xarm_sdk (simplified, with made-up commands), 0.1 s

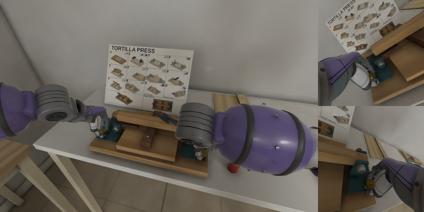R 490 -38 55, 0 0 -100, 84 -54 0, 20, tips 7 26 124, 25 59 125, 7 62 126, -10 42 56. L 488 321 56, 0 0 -100, -100 -7 0, 18, tips 23 -29 124, 24 -62 125, 5 -62 124, -10 -42 56. Base. Camera 178 22 445, 78 20 -59, 25 -97 0
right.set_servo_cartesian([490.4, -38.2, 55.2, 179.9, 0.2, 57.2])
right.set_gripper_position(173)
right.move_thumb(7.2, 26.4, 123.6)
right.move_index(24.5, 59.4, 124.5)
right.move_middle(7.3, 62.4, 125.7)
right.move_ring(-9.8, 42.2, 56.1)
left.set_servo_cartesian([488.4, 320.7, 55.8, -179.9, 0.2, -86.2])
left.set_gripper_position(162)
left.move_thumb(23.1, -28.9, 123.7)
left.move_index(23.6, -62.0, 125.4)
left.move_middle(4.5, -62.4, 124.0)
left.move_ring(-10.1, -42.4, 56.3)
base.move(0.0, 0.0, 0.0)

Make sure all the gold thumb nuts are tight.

right.set_servo_cartesian([490.3, -38.3, 55.2, 179.8, 0.1, 54.4])
right.set_gripper_position(41)
right.move_thumb(25.2, 53.4, 114.6)
right.move_index(21.9, 50.1, 121.6)
right.move_middle(5.9, 47.2, 118.6)
right.move_ring(-10.3, 42.6, 55.7)
left.set_servo_cartesian([488.8, 320.7, 55.9, -179.9, 0.1, -89.6])
left.set_gripper_position(15)
left.move_thumb(8.8, -51.9, 114.7)
left.move_index(21.6, -49.7, 121.2)
left.move_middle(5.4, -54.1, 120.3)
left.move_ring(-10.1, -42.8, 55.8)
base.move(0.0, 0.2, 0.0)
